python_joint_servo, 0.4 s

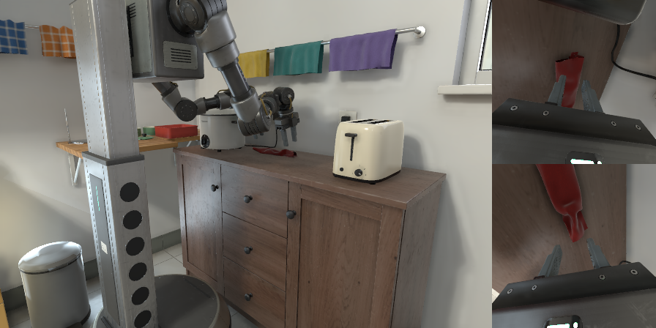R joints 29 2 -28 85 46 -100 -104, 600 -184 880, 26 -2 -96, 96 -10 26, 48. L joints 34 -8 -24 75 -35 -91 144, 612 19 891, 34 -2 -94, 94 -10 34, 31. Torso joints 833. Base. Camera -480 -952 1080, 70 68 -23, 70 -72 -1
right.servo_j([0.502, 0.035, -0.483, 1.487, 0.811, -1.742, -1.807])
right.gripper.move(0.048)
left.servo_j([0.590, -0.148, -0.421, 1.311, -0.604, -1.590, 2.519])
left.gripper.move(0.031)
torso.move(0.833)
base.move(0.000, 0.000, 0.000)

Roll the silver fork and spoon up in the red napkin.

right.servo_j([0.501, 0.043, -0.484, 1.498, 0.811, -1.756, -1.806])
left.servo_j([0.576, -0.143, -0.421, 1.344, -0.622, -1.600, 2.502])
left.gripper.move(0.032)
